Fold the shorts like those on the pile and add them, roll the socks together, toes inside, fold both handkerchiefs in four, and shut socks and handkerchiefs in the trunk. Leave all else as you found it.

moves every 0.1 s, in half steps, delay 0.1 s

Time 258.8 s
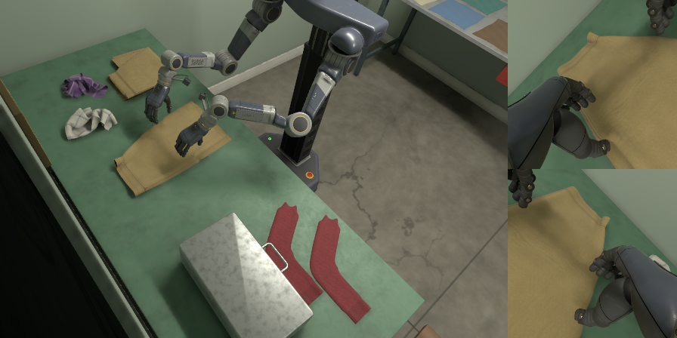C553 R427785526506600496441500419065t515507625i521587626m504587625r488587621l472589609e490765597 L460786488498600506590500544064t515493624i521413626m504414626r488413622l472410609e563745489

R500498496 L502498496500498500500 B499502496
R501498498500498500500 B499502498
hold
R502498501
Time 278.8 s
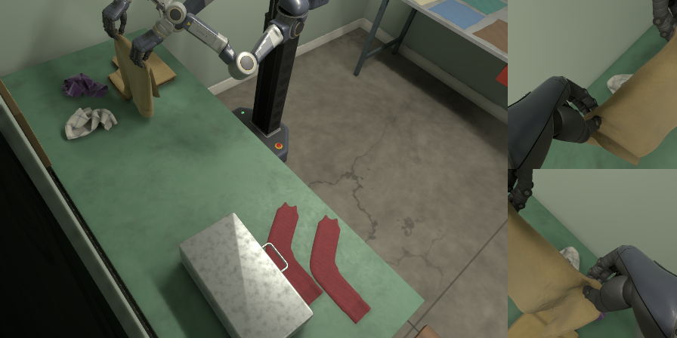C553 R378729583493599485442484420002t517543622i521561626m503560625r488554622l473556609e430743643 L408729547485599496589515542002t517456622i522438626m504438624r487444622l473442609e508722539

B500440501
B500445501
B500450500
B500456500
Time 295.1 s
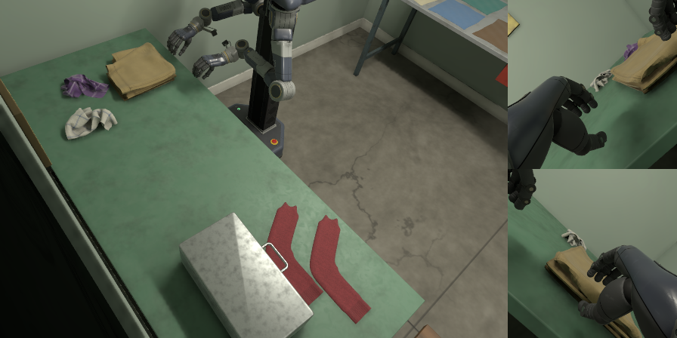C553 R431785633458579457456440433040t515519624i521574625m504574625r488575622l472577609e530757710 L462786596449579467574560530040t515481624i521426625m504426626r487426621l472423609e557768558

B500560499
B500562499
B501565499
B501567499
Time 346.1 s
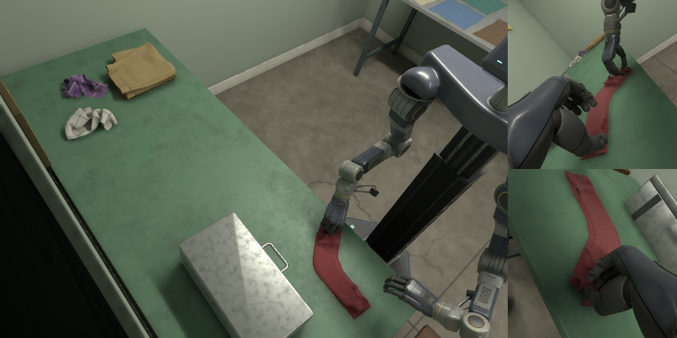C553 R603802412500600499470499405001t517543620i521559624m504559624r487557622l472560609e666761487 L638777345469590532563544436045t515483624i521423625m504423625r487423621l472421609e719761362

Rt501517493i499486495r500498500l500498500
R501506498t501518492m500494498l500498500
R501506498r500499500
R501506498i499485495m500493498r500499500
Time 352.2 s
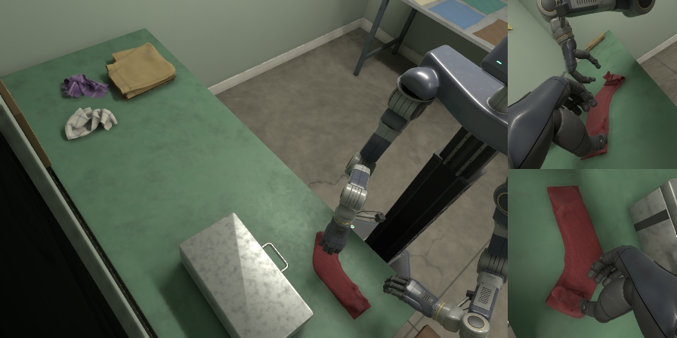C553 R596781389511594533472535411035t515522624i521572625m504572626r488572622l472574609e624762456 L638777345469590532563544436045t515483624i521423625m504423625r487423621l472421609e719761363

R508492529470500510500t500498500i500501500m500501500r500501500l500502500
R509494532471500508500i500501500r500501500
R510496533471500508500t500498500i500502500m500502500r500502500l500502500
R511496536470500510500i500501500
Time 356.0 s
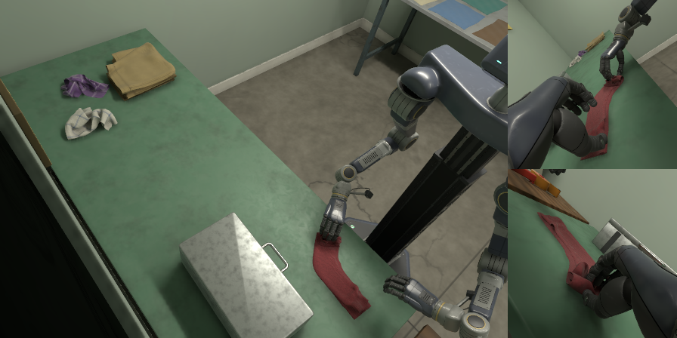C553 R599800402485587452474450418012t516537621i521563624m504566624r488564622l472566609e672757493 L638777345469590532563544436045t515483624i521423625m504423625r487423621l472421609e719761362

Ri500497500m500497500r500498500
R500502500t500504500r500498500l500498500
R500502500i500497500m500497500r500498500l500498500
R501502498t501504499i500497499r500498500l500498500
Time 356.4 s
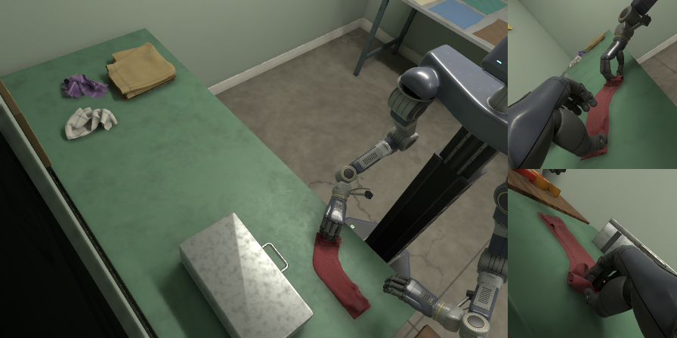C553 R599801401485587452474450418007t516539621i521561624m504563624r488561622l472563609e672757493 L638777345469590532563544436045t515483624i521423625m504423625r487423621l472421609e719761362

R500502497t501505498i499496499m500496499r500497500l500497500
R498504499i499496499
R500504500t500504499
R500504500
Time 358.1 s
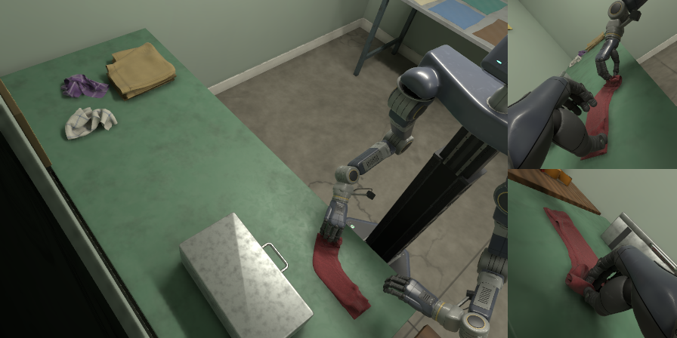C553 R599798399491594468474467409002t516541621i521558624m504559624r488556622l472558609e667760490 L638777345469590532563544436045t515483624i521423625m504423625r487423621l472421609e719761362

R497480490532498491500m500498499
R497482488532498491500t501506498i500495499m500497500r500499500l500499500
R496484485533496492500t501506498i500494499
R496488485533496492500r500498500l500499500
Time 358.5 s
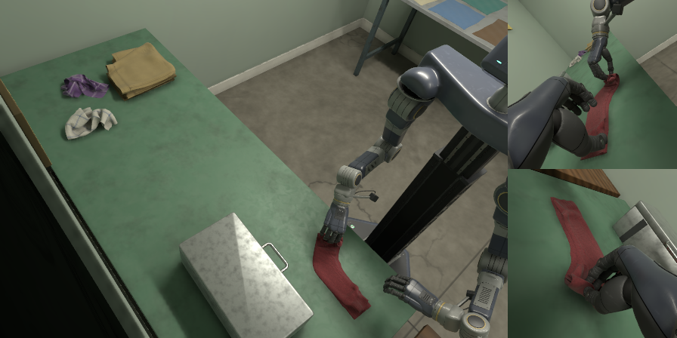C553 R598794397498600492475492403001t516542622i521558625m504558625r488555622l472557609e656764483 L638777345469590532563544436045t515483624i521423625m504423625r487423621l472421609e719761362

R496492485532496491500t501507498i499494498m500497499l501498500
R496494482532496491500i499494498m500497499r500498500
R498494479533496492500t501508497
R497496478532494494500i500493498m500497499l500499500
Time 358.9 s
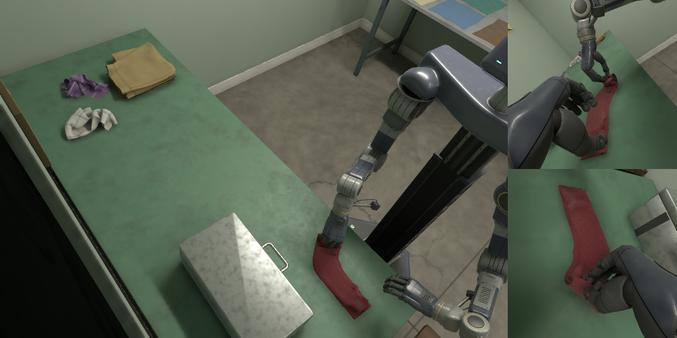C553 R597792394504598517478518404000t515542622i521557625m504556624r488553622l473555609e640766471 L638777345469590532563544436045t515483624i521423625m504423625r487423621l472421609e719761362

R497498478532494494500
R497500478532496494500t501508497
R496502479532496494500r500499500
R496504479530496493500
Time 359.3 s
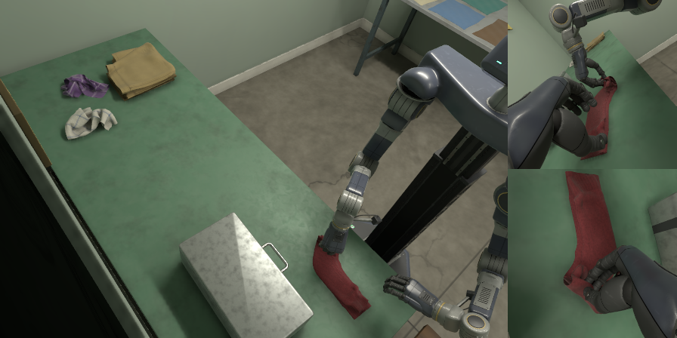C553 R597792390507591541483542411000t516542622i521557625m504555624r488553622l473554609e627763458 L638777345469590532563544436045t515483624i521423625m504423625r487423621l472421609e719761363

R497508478532496494500t501509497
R497514478532496494500
R495516476531496496500l500499500
R496520475528496496500
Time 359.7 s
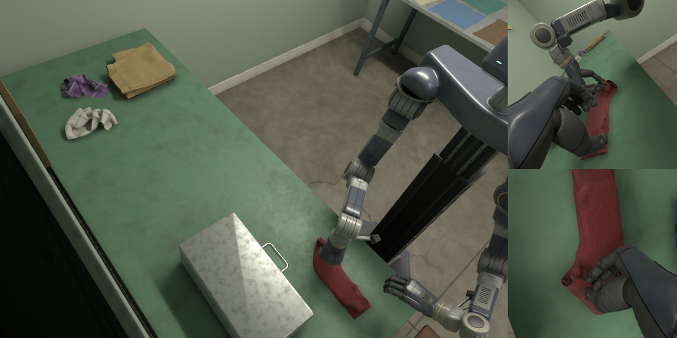C553 R596794385510577563488563424000t516542623i521557625m504555624r488552622l473554609e618757445 L638777345469590532563544436045t515483624i521423625m504423625r487423621l472421609e719761363

R497524478525496496500
R498516489514498498500i499493498
hold
Rm500497499
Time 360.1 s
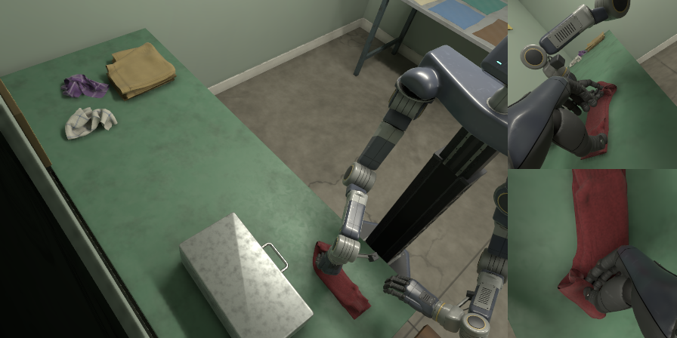C553 R595797381510566574491575434000t516542623i521557625m504555624r488552622l472553609e614749434 L638777345469590532563544436045t515483624i521423625m504423625r487423621l472421609e719761363

Ri500492497
R500500503500500500500r500499500
hold
hold
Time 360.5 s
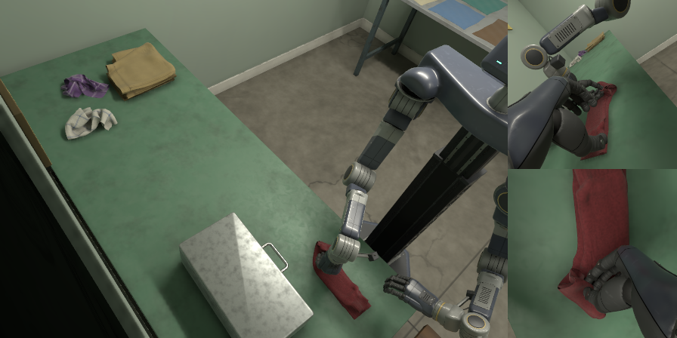C553 R595797382510567574491575434000t516542623i521556625m504554624r488551622l472553609e614749434 L638777345469590532563544436045t515483624i521423625m504423625r487423621l472421609e719761363

hold
R501498506t501508497i499494497m501499499r500501500l500501500
R500496507t500500499i500499499m500503500r500506500l499506500
R500494507t499491501i500505500m500508501r500510500l500508500
R501494506t499487502i500507500m500509501r500507499l500510500
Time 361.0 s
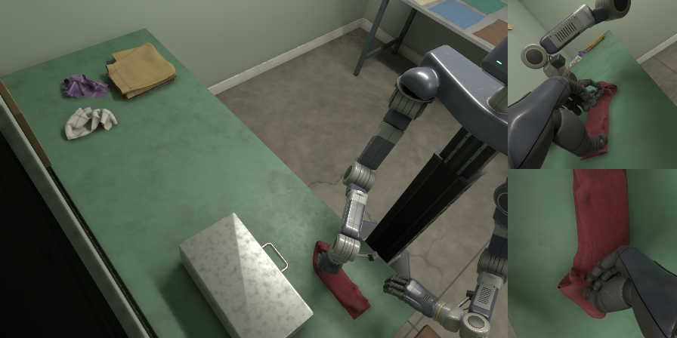C553 R595797382510567574491574434000t516542623i521557625m504555624r488553622l472555609e614750434 L638777345469590532563544436045t515483624i521423625m504423625r487423621l472421609e719761363

R502494507t499488502i500507501r500509500l500507500
Rt500494501l500505500
R501496506i500501500
hold
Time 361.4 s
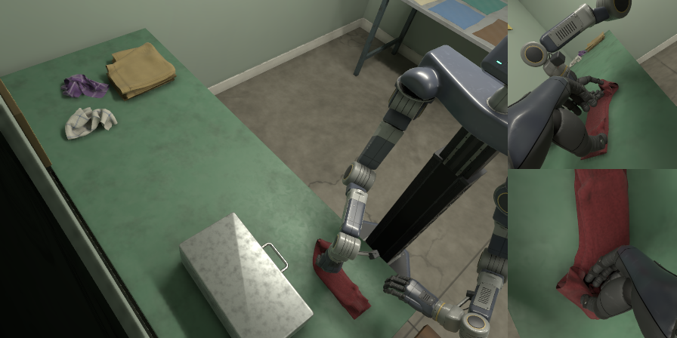C553 R595796383510567574491574434020t515529624i521564626m504564625r488564621l472565609e614750435 L638777345469590532563544436045t515483624i521423625m504423625r487423621l472421609e719761363

Rt500501500
hold
hold
R498496483t500499500i500501500m500501500r500501500l500501500
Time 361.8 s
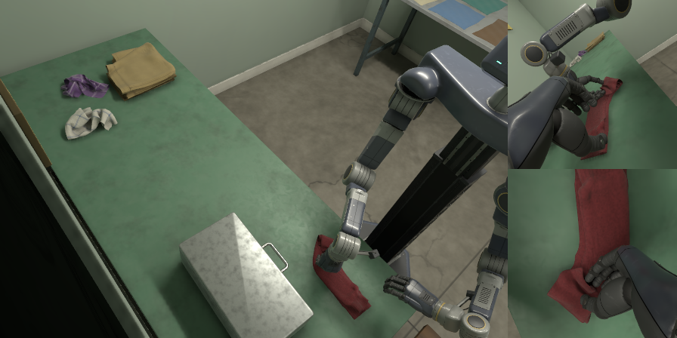C553 R595796383510567574491575434020t515529625i521564625m504564625r488565622l472566609e614750435 L638777345469590532563544436045t515483624i521423625m504423625r487423621l472421609e719761363

R497494468t500498500i500502500m500502500r500502500l500503500
R497490470494500501500
R498484486486498502500t500497500i500503500m500502500r500502500l500503500
R500472500476496502500i500502500m500502500
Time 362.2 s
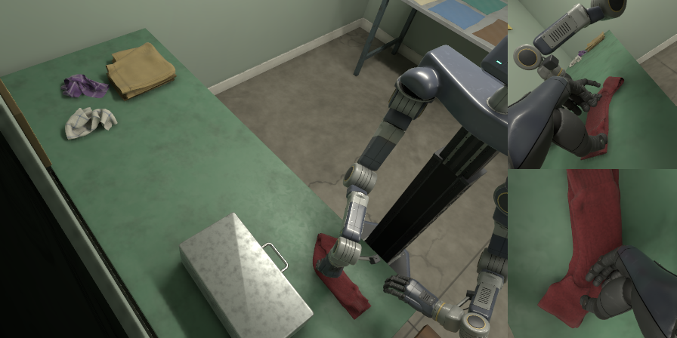C553 R594795378510568573491574433023t515528625i521566625m504566625r488567622l472569609e613747431 L638777345469590532563544436045t515483624i521423625m504423625r487423621l472421609e719761363

R501462508470496503500t500497500i500502500m500503500r500502500l500502500
R503456510468496503500m500502500
R503458510465496504500t500498500i500502500m500502500r500502500l500502500
R502470511466496502500r500502500
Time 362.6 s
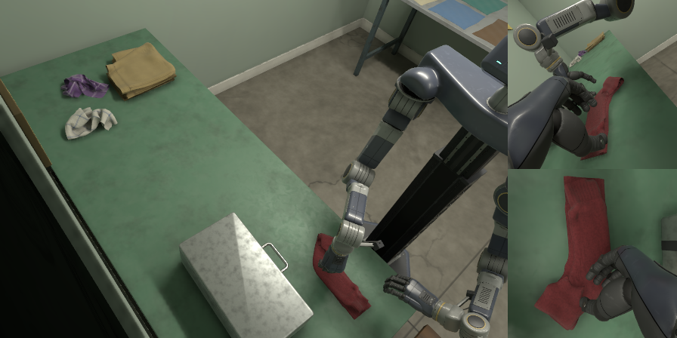C553 R594788377506582557492558419029t515525625i521568625m504569625r488569622l472571609e615753438 L638777345469590532563544436045t515483624i521423625m504423625r487423621l472421609e719761363

R500480513466498502500t500498500i500502500m500502500r500502500l500502500
R501486516466498502500
R502488521466498502500t501498500i500502500m500502500r500502500l500502500
R504490525466498502500
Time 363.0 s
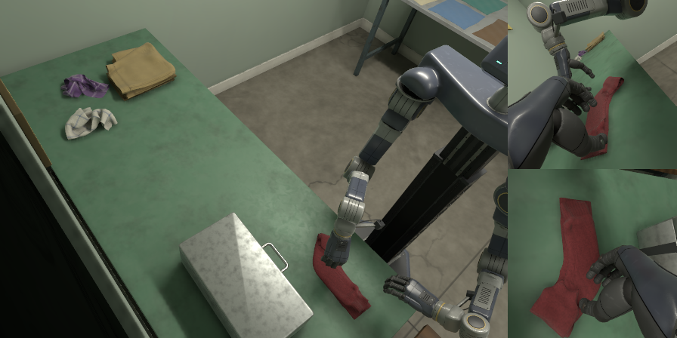C553 R594783379503594534493534406032t514523624i521570625m504571625r487571622l472573609e620759449 L638777345469590532563544436045t515483624i521423625m504423625r487423621l472421609e719761363

R504492528466498502500t500498500i500502500m500502500r500502500l500502500
R505492534466498502500t500498500
R505494536466498502500t500497500i500502500m500502500r500502500l501502500
R504496538466498502500t500498500
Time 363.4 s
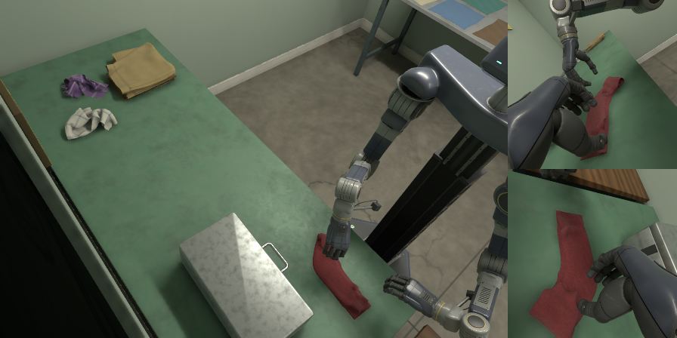C553 R595781383501600508494508401037t515521624i521572625m504573625r487573622l472575609e630765462 L638777345469590532563544436045t515483624i521423625m504423625r487423621l472421609e719761363

R504496541466498502500t500498500i500502500m500502500r500502500l500502500
R506498542466498502500l500502500
R506500542469498502500
R502500527482500501500
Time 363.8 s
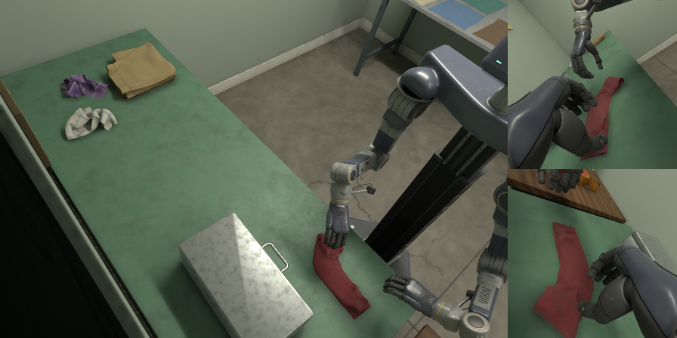C553 R596780391499598482495482402041t515519624i521575625m504575625r487575622l472577609e645766474 L638777345469590532563544436045t515483624i521423625m504423625r487423621l472421609e719761362

hold
R502500501
hold
R505502504498500499500t500499500i500501500 L508498499
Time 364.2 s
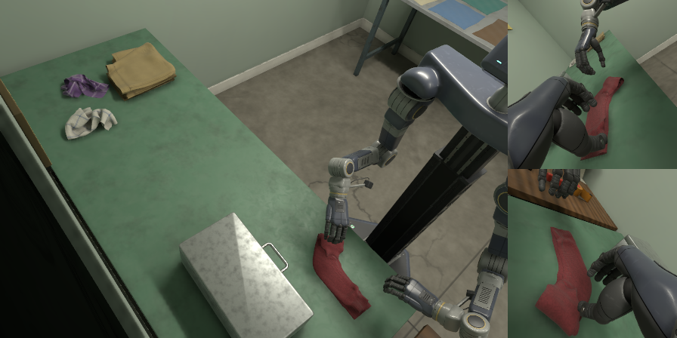C553 R596780394499597474495474404041t515519624i521575625m504575625r487576622l473578609e650766477 L638777345469590532563544436045t515483624i521423625m504423625r487423621l472421609e719761362

R510518517490506500500 L541492486
R514532528482514504500m500501500r500501500l500501500 L572488471502498501500
R517538530476518505500 L580488467502498504500
R515536526476518505500t500499500 L569490472
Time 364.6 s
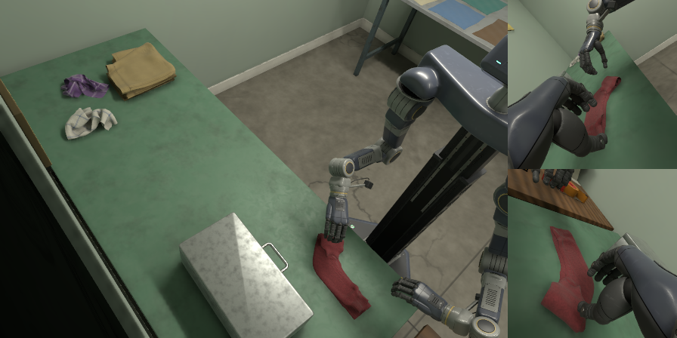C553 R598784396497595468491467406043t515518624i521576625m504575625r487576622l473578609e658764482 L646776342469589532563545437045t515483624i521423625m504423625r487423621l472421609e721761364

R508536519478518503500 L548494479502500501500
R503536512480518503500 L528496486
R501534508489512502500 L512498494502500501500
R500530503
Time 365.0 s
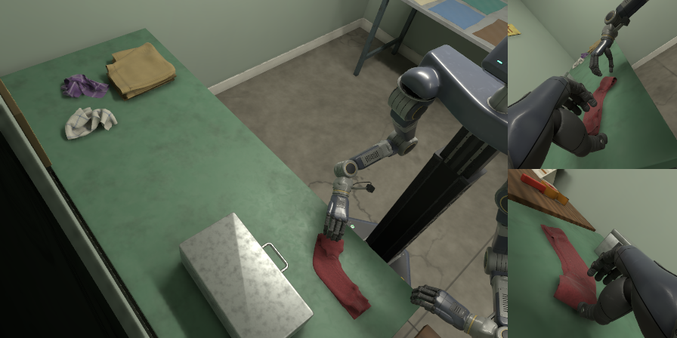C553 R600792400489588453480452415044t515517624i521576625m504576625r487576622l473579609e671758489 L657775336467588533563547438045t515483624i521423625m504423625r487423621l472421609e724760364

R501528496
R500524493
R498514496
R500504500
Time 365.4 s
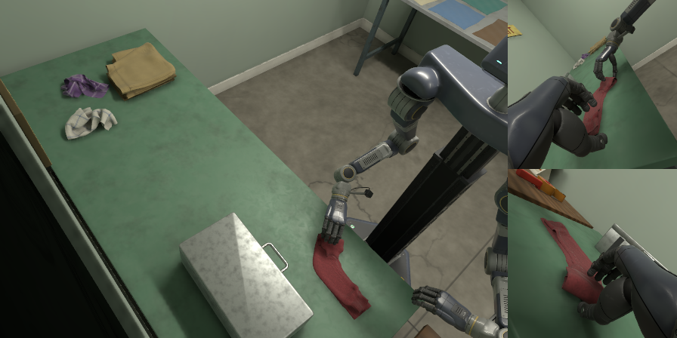C553 R599798399488587452478450416043t515518624i521576625m504576625r487576622l473579609e671758489 L658775336466588533563547438045t515483624i521423625m504423625r487423621l472421609e724760364

hold
L500500503
Rt500499500r500498500l500498500
R500506497498500499500t500504500i500497500m500498500
R499506494t501509499i500495499m500497499r500497500l500497500
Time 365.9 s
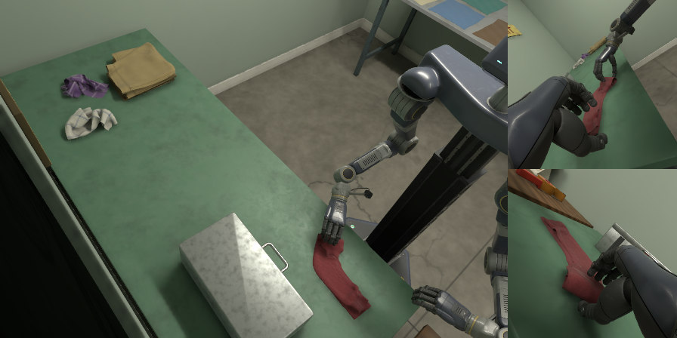C553 R599798399488587452478451416042t515519624i521576625m504576625r487576622l473578609e671759489 L658775336466588533563547438045t515483624i521423625m504423625r487423621l472421609e724760364

R499506494t501512498i499493499m500496499
R499504494t501512498i499493499m500495499r500494500l500494500
Ri500494499r500494500l500494500
R501500498t500506499i500495500m500496500r500494500l500494500
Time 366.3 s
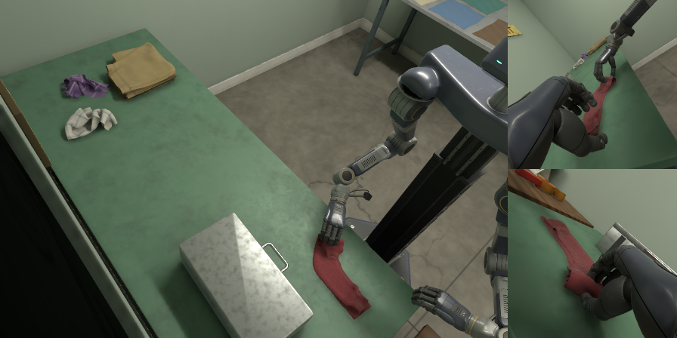C553 R599800397488587452478450416022t516533622i520568624m504571624r487571622l472573609e670759489 L658775336466588533563547438045t515483624i521423625m504423625r487423621l472421609e724760364

R501502498499500502500t500505499i500496500m500496500r500495500l500495500
R498502499i500497500m500496500r500496500l500496500
R498502499t500504499i500496499m500496499r500496500l500496500
R500502497m500497500r500497500l500497500
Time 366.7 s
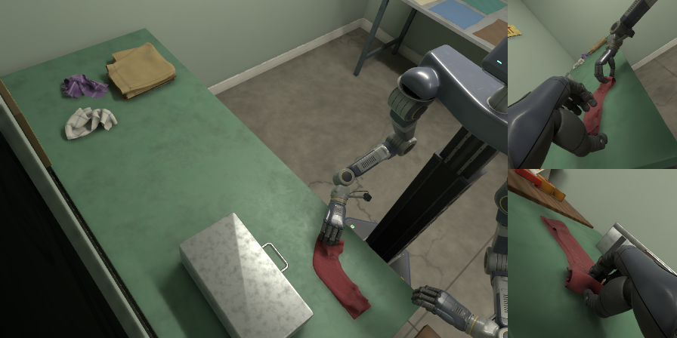C553 R599800397487586451478450416012t516538621i521563624m504566624r487564622l472567609e670759488 L658775336466588533563547438045t515483624i521423625m504423625r487423621l472421609e724760364

Rt500503500i500497500m500497500l500497500
R501500498t500503499i500497499r500498500
R500502497t500504499i500496499m500498499r500498500l500498500
R500502497t500504499i500496499m500498500r500498500l500498500
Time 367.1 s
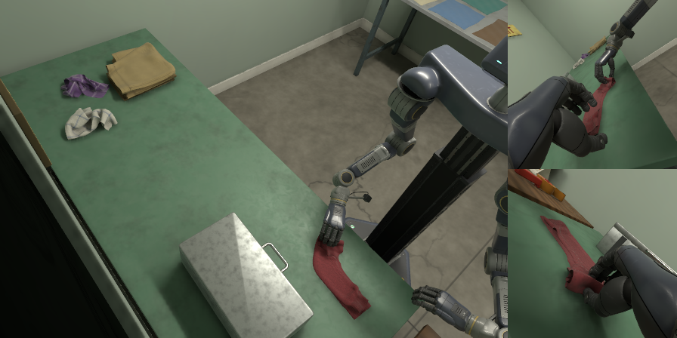C553 R599800396487586451478450416008t516539621i521561624m504563624r487562622l472563609e669760488 L658775336466588533563547438045t515483624i521423625m504423625r487423621l472421609e724760364

R500502497t500504499r500498500
Rm500498500
R500502500t500505499i500496500r500498500l500499500
Rm500498500
Ri500495499l500499500
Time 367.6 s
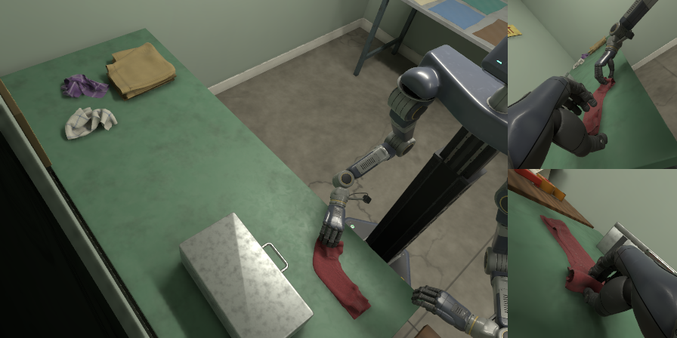C553 R598801395487586451478450416007t516540622i521561625m504562624r487559622l472561609e668760488 L658775336466588533563547438045t515483624i521423625m504423625r487423621l472421609e724760364

Rt500506498i500494498m500497499r500498500l500498500
Rt500507498m500497499
hold
hold
Rr500498499
Ri499494498m500497499l500499500
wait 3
R501482496512494497500
R499466492525490494500
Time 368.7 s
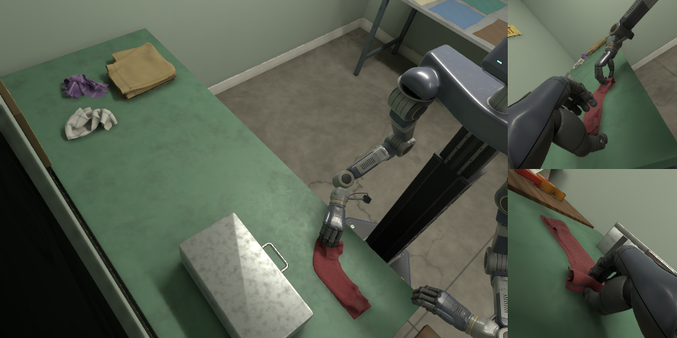C553 R598801395487586451478450416006t516540622i521560625m504561624r487557621l472558609e668760488 L658775336466588533563547438045t515483624i521423625m504423625r487423621l472421609e724760364

R497464490532490494500
R497468490533490492500
R497472488532490494500
R496476485534490495500
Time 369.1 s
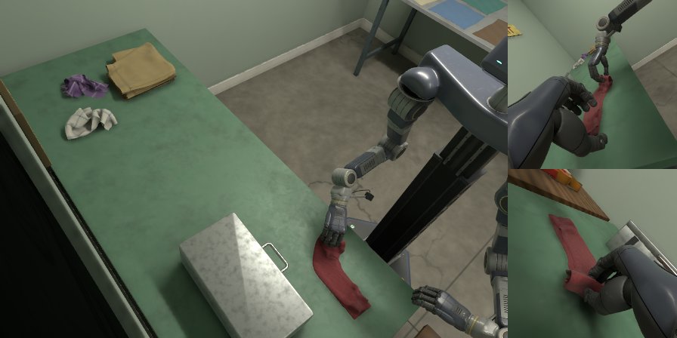C553 R598794393495595471483470406005t516540622i521560624m504560624r487556621l472558609e660763484 L658775336466588533563547438045t515483624i521423625m504423625r487423621l472421609e724760364

R499478482534490495500
R498482479532490497500
R500486477532490497500
R499490474532490497500
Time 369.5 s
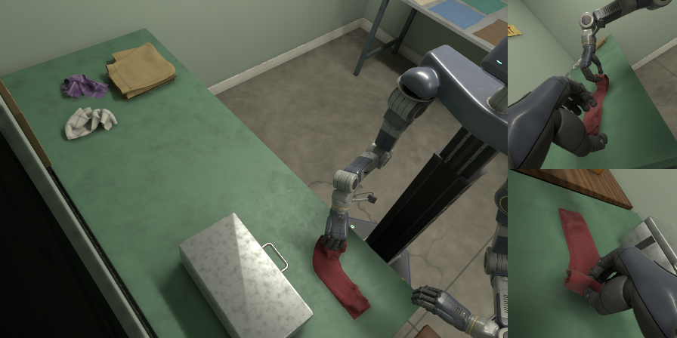C553 R598790390499600495490495401005t516539623i521560624m504560624r487556621l472558609e644766474 L658775336466588533563547438045t515483624i521423625m504423625r487423621l472421609e724760364

R500494473531488498500
R499496472531488498500i500494499
R497496470533490500500
R498498469532490501500t501508497
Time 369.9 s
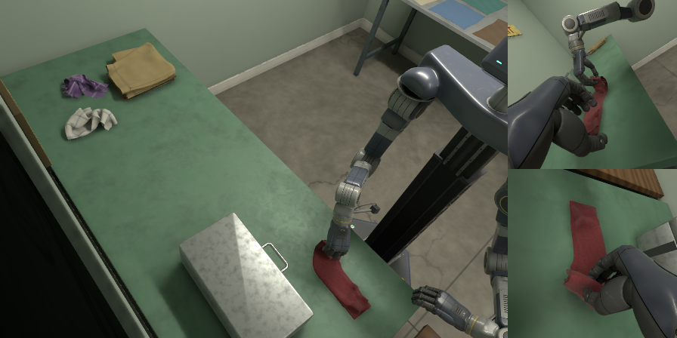C553 R597789385501598520498520402005t516539623i521559625m504560624r487556621l472558609e629764461 L658775336466588533563547438045t515483624i521423625m504423625r487423621l472421609e724760364

R501506468532488501500t501509497i500494498m501497499r500499500l501499500
R501512468532490501500
R498516469529490502500
R499518472526490502500m500497500
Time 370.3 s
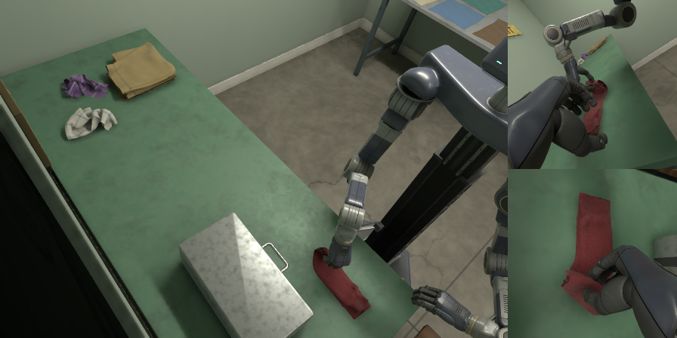C553 R597790378497590544506544410005t516539623i521559625m504559624r487556621l473557609e618758447 L658775336466588533563547438045t515483624i521423625m504423625r487423621l472421609e724760364

R499522472523492502500
R499524474520494503500
R500516487512496501500t500510497i500494498r500499500
Rl500499500
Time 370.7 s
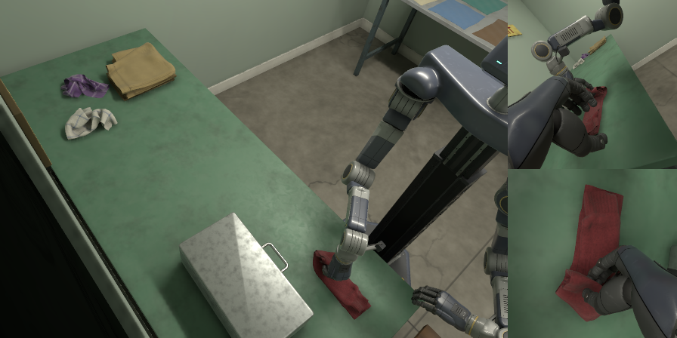C553 R596794372493580560510560421005t516539623i521558625m504559625r487555621l473557609e614750435 L658775336466588533563547438045t515483624i521423625m504423625r487423621l472421609e724760364

Rm500497499
Ri499493498r500499500
Rt500511496
hold
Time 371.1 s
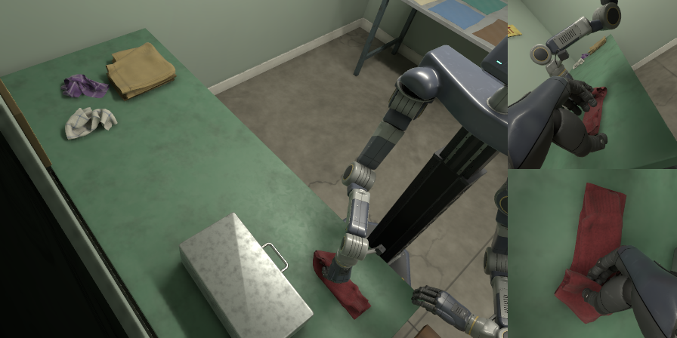C553 R596795372493579561511561422005t516539623i521558625m504558625r487555622l473556609e614749434 L658775336466588533563547438045t515483624i521423625m504423625r487423621l472421609e724760364

Rm500497499r500499500
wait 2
R502498504t500510497i500494498
R501496506t500503499i500498499m500501500r500504500l499504500
R500494507t499493500i500505500m500506500r500508500l499509500
Rt499489501i500508500m500508500r501507499l501508500
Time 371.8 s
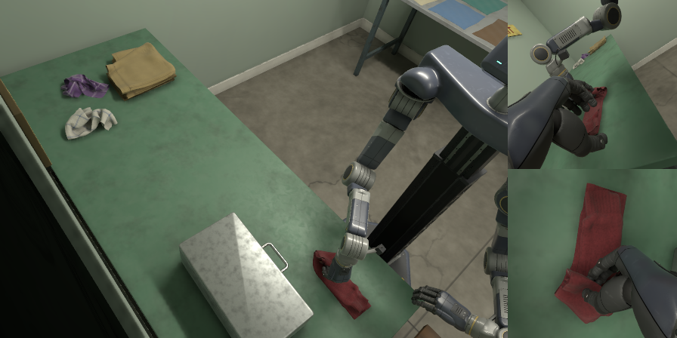C553 R596795372493579561511561422005t516539624i521559625m504559625r487555622l473557609e614750434 L658775336466588533563547438045t515483624i521423625m504423625r487423621l472421609e724760364

R500496507t499489501i500508500r500509500l500508500
R500496507i500504501l500505500
Rt500498500i500501500
hold
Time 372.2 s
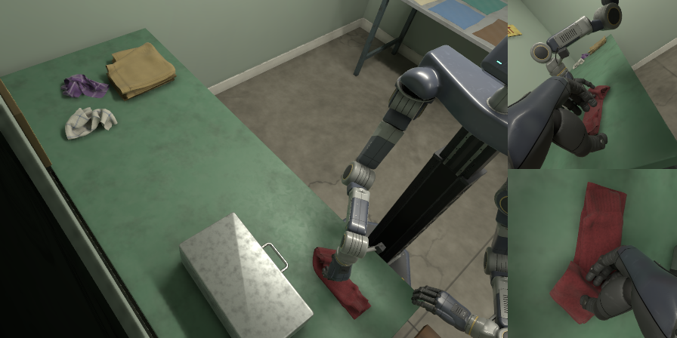C553 R596794373493579561511561422024t515527624i521567625m504566625r487565621l472567609e614750435 L658775336466588533563547438045t515483624i521423625m504423625r487423621l472421609e724760364

R500498503l500501500
hold
hold
R503496482t500499500i500501500m500501500r500501500l500501500
R505494466t500498500i500502500m500502500r500503500l500502500
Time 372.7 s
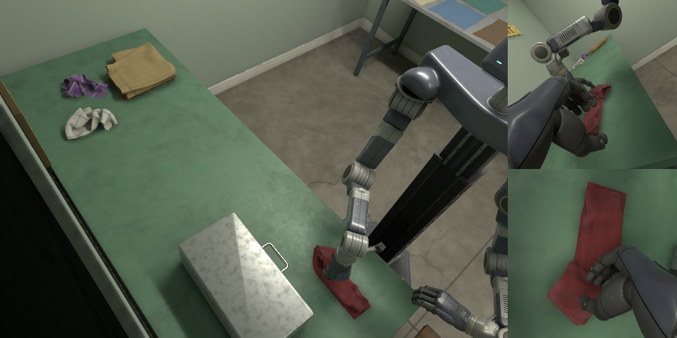C553 R596794373493579561511561422024t515527624i521567625m504566625r487567622l472569609e614750435 L658775336466588533563547438045t515483624i521423625m504423625r487423621l472421609e724760364

R505486474497498500500
R504478488490498500500t500497500i500503500m500503500r500503500l500504500
R502458501481498498500t500497500
R500442510477498498500t500497500i500503500m500503500r500503500l500503500
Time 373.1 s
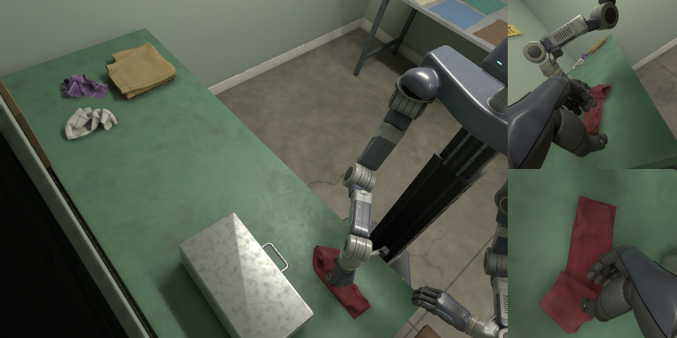C553 R597790367492582557512557419030t515524624i521569625m504569625r487570622l472572609e613747431 L658775336466588533563547438045t515483624i521423625m504423625r487423621l472421609e724760364

R499450512472498497500
R500470513469500494500t500498500i500502500m500502500l500502500
R500484517468500493500
R497488520466498495500t500498500i500501500m500501500r500501500
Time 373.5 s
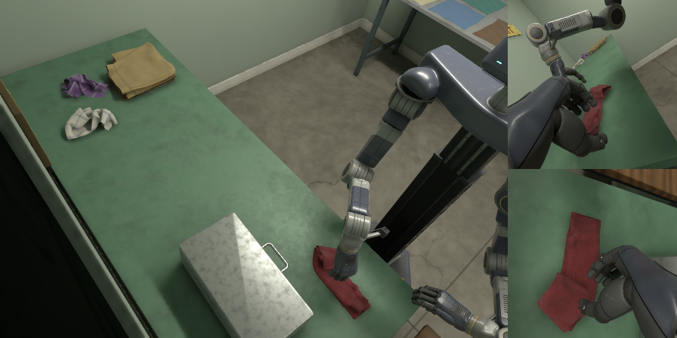C553 R597782369494593537514538408035t515522624i521572625m504572625r487573622l472575609e614753439 L658775336466588533563547438045t515483624i521423625m504423625r487423621l472421609e724760364

R495488526466498495500m500501500
R497490530466500495500i500501500m500502500r500502500l500501500
R496492535466500495500m500501500
R495494536466498495500t500498500i500502500m500501500l500502500
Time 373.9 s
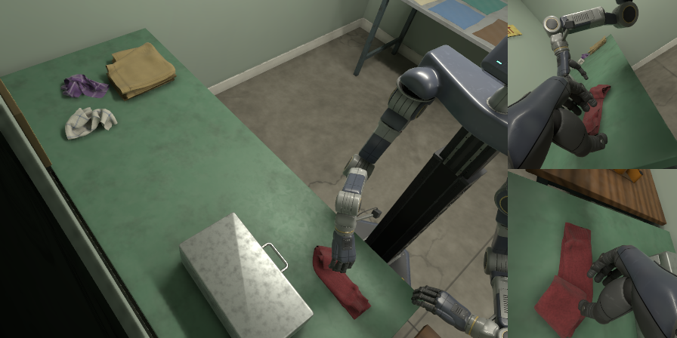C553 R596780373498599512516512402038t515521624i521573625m504574625r487574622l472576609e620760451 L658775336466588533563547438045t515483624i521423625m504423625r487423621l472421609e724760364

R496496539466498495500
R495498544468500493500m500501500r500501500
R494498548468500493500m500501500
R495500546469498494500
